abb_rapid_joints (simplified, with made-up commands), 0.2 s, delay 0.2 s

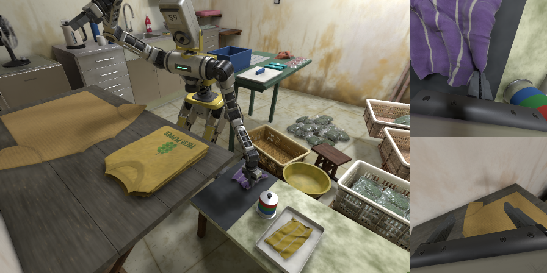R joints 130 33 -77 86 60 -106 -120, 515 -226 900, 81 -35 -46, -39 -92 1, 110. L joints -18 5 46 77 13 -64 -65, 138 490 45, 1 11 -99, 28 95 11, 2. Torso joints 266. Base. Camera 1018 773 1003, -68 -47 -56, -56 83 -2
T_ROB_R: MoveAbsJ [130.2,32.7,-77.3,86.4,59.9,-106.4,-119.6], v10, fine, tool0;
T_ROB_R: g_MoveTo 110.0;
T_ROB_L: MoveAbsJ [-17.7,4.7,46.2,77.3,12.9,-63.5,-64.9], v10, fine, tool0;
T_ROB_L: g_MoveTo 2.2;
Set_torso [265.5];
Set_base [0.0,0.0,0.0];

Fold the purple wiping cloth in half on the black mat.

T_ROB_L: MoveAbsJ [-13.2,6.1,51.2,69.4,8.6,-56.9,-57.1], v200, fine, tool0;
T_ROB_L: g_MoveTo 0.0;
Set_base [0.0,0.1,0.0];
